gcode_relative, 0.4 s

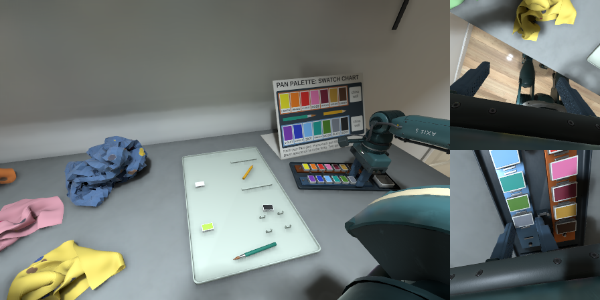R 288 -656 25, -1 0 -100, 85 -53 -1, 35. L 284 210 283, 0 0 -100, 0 -100 0, 110. Base. Head -30 36. Camera 105 -44 479, 70 -40 -59, -50 -87 0

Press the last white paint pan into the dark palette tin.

T1 G91 G1 X9.0 Y45.5 Z24.9 A0.0 B0.0 C-9.4 S34.8
